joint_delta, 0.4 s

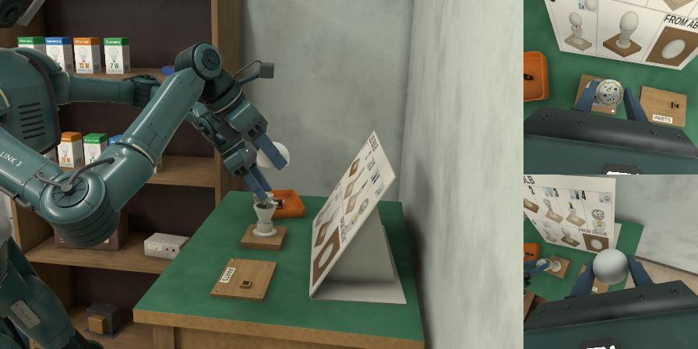R joints 65 40 -39 105 -127 95 32, 572 -217 308, 61 11 -78, 18 -98 0, 56. L joints 81 34 -92 91 -123 56 47, 606 104 137, 55 -20 -81, -34 -94 0, 47. Torso joints 412. Base. Camera 418 -1124 544, 14 95 -28, 99 -15 0

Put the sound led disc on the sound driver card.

R500500500500500500500490 L483516498483499473475490 B500500500
